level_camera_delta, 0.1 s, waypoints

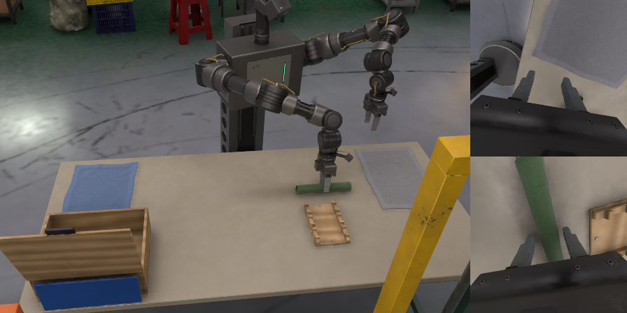R 379 1233 1346, 2 99 -17, 10 -17 -98, 51. L 586 1078 1561, 0 100 0, 24 0 -97, 50. Base. Camera 1259, 1 63 78, 100 -1 0

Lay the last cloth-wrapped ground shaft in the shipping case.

R500505499500500501500 L500500499500500499500 B500500500
